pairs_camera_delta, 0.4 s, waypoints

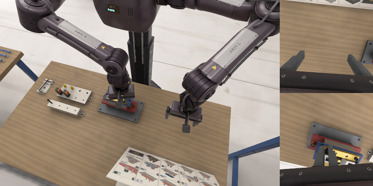R -77 43 790, 2 49 87, -100 7 -2, 8. L 179 119 714, 3 49 87, -95 -25 17, 110. Base. Camera 857, -3 -49 -87

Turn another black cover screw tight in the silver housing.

R: position x=-2 y=+0 z=+0 rotation rx=+0.5 ry=+7.8 rz=+13.6 grip=-8 | L: position x=+0 y=+0 z=+0 | base forward=+0 left=+0 turn_left=+0.0
